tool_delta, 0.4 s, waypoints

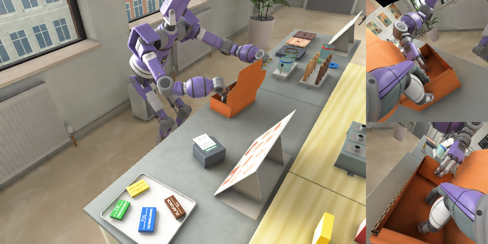R 248 908 1285, 1 100 0, 81 -1 59, 59, tips 15 11 124, 24 85 125, 6 85 125, -10 40 64. L 372 863 1402, -5 100 -6, 72 8 69, 20, tips 15 -29 124, 24 -63 127, 6 -64 128, -10 -40 66. Base. Camera 925, -2 62 78, 100 3 0

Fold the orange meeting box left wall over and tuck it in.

R501498510501501500504t500497500i500501500m500501500r500500500 L500502508486500500482t501493498i499508498m500509497r500500498 B500500500
